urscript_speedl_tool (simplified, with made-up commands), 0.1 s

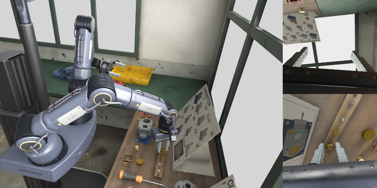R 140 703 690, 0 100 0, -95 0 -32, 28. L -108 527 1213, 97 18 -18, 22 -18 96, 110. Base. Camera 757, 3 50 87, 100 -5 0

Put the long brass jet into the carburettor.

right: speedl(in_tool([-0.001, -0.005, 0.005, 0.00, 0.00, 0.00]), a=5)
right: rq_move(191)
left: speedl(in_tool([0.000, 0.000, 0.000, 0.00, 0.00, 0.00]), a=5)
left: rq_move(0)
set_base([0.000, 0.000, 0.00])
